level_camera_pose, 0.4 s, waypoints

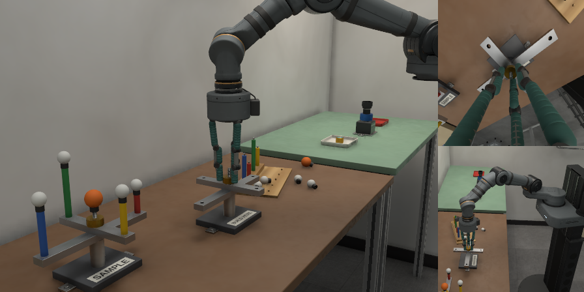R 24 334 1081, 1 100 0, 50 -1 86, 30. Base. Camera 1253, 0 24 97, 100 0 0
R506584520501600500550499586030 B500500500

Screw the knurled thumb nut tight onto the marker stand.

R506584520501600500559499581025
